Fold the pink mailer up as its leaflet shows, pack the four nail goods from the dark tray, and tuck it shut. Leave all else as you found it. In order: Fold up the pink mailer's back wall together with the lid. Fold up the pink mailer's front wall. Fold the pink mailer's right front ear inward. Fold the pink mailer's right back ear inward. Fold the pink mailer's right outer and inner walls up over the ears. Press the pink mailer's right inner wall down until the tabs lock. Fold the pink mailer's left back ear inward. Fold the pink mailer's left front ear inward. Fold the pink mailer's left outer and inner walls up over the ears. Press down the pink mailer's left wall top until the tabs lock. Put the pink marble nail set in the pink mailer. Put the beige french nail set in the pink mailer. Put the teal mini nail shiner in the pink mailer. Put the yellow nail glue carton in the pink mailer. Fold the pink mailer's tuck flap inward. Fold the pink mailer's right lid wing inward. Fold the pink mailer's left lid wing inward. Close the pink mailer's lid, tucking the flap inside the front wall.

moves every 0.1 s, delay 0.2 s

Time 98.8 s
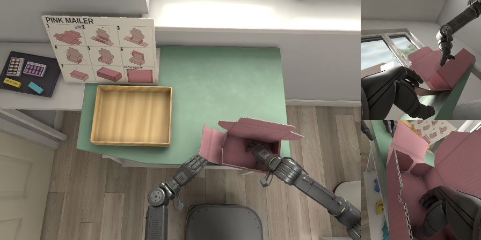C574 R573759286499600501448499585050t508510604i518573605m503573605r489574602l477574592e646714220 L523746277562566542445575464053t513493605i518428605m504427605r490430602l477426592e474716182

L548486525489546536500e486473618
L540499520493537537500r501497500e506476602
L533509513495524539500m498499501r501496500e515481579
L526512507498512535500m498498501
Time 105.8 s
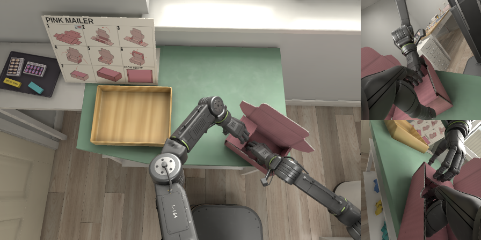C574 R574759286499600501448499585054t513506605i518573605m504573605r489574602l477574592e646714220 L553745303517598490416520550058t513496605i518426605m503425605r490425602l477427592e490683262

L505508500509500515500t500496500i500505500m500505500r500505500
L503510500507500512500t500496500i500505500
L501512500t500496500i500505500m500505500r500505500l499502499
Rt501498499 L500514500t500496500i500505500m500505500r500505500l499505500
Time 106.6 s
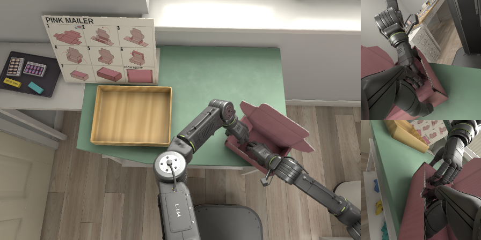C574 R574759286499600501447499585055t513505604i518573605m504573605r489574602l477574592e646714220 L554751303500600500415501552040t513487605i518436605m504433605r490435602l477436592e493682263

L498514501t500496500m500499500r500499500l500505500
L498512501t500495500l500505500
L497510501t500495500l500499500
Rm500501500 L497508501t499495500l500498500
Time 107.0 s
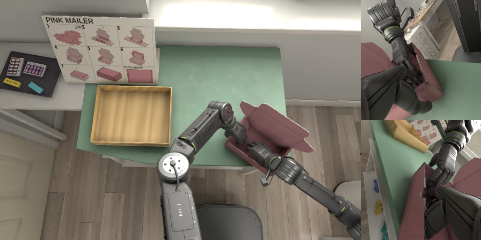C574 R574759286499600501447498585055t513505604i518573605m503573605r489574602l477574592e646714220 L553756304500600500415500552037t513482605i518435605m503431606r490434602l477442592e495685263

Rt501499501 L497506501t499496500
L497503501t500496500l500501500
Lt500496500l500501500
L498499501t500496500
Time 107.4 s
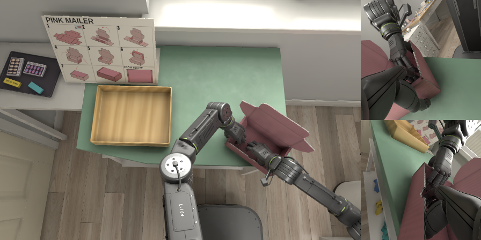C574 R574759286499600501448499585055t513506605i518573605m503574605r489574602l477574592e646714220 L553758304500600500415500552032t512477605i518435605m503431606r490434602l477439591e497685263

L498498501t500496500l500501500
L498497500t500495500l500501500
L499496500t500497499i500502500m500501500l500499500
Rm500499500 Lt502481492i499511498m500506499r500503499
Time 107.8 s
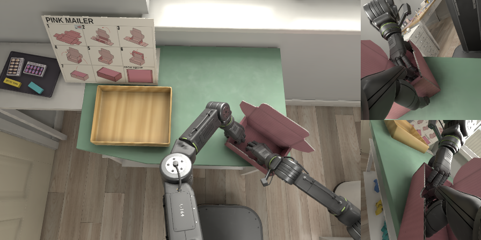C574 R574759286499600501448499585055t513506605i518573605m503574605r489574602l477574592e646714220 L552758305500600500415500552028t513473605i518435605m503431606r490433603l477437591e497685263

Lt504467481i499520495m500511497r500505499l500501500
L500498499t506462476i499524493m500512497r500507499l499504500
Lt506464477r500507499
Li500522493m501509498r500507499l499505500
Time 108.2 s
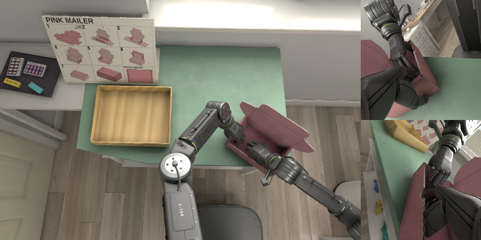C574 R574759286499600501448499585055t513504605i518573605m503572605r489574602l477574592e646714220 L552757305500600500415500552018t513468603i517439605m503436604r490435602l478437591e496685263

Ri500502500m501502501 Lt505470480m501507498r500507499l500506500
Rt501502499m501503501 Lt504474483i500519493m500507498r500504499l501507500
Lr500504499
Rt500503499 Lt504473482l500506499
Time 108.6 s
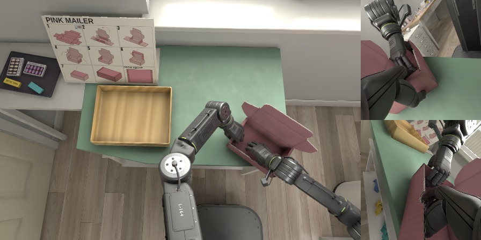C574 R574759286499600501448498585056t513503605i517573605m503571605r489574602l477574592e646714219 L552757305500600500415500553004t514460601i518445604m504442603r490441601l477440592e496685263

R500490499t500503500m500504501 Lt504472482
R501472500 Lr500504500l500506499
R501451500m500503501 Lt503472482
R502436500m500499500 Li498519493l501505500
